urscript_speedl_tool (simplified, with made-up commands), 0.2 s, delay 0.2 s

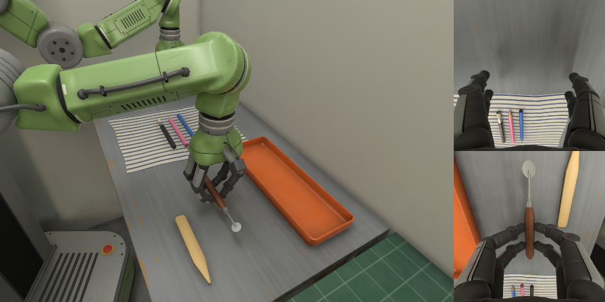R 1 392 379, 1 100 0, -88 1 -48, 12, tips 18 -13 146, 18 15 146, -18 14 146, -18 -14 146. L -153 388 848, 0 100 0, 89 0 46, 126, tips 18 74 147, 18 -74 147, -18 -74 146, -18 74 146. Base. Camera 448, 5 61 79, 100 -7 0

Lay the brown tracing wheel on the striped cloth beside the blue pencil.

right: speedl(in_tool([-0.236, -0.077, 0.010, 0.00, 0.01, 0.04]), a=5)
right: rq_move(255)
right: set_thumb([0.000, 0.000, 0.000])
right: set_index([0.000, 0.000, 0.000])
right: set_middle([0.000, 0.000, 0.000])
right: set_ring([0.000, 0.000, 0.000])
left: speedl(in_tool([0.002, 0.002, 0.002, 0.00, 0.00, 0.00]), a=5)
left: rq_move(0)
left: set_thumb([0.000, 0.000, 0.000])
left: set_index([0.000, 0.000, 0.000])
left: set_middle([0.000, 0.000, 0.000])
left: set_ring([0.000, 0.000, 0.000])
set_base([0.000, 0.000, 0.00])
